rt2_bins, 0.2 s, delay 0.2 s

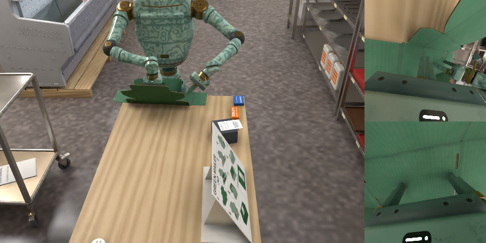R 464 -41 15, 7 0 -100, -1 -100 0, 109. L 520 170 69, 22 -70 -68, -6 -71 70, 0. Base. Camera 2354 297 1176, -81 -7 -58, -6 100 -4

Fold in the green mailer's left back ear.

0 128 128 128 128 128 128 0 153 133 116 127 122 135 255 128 128 128
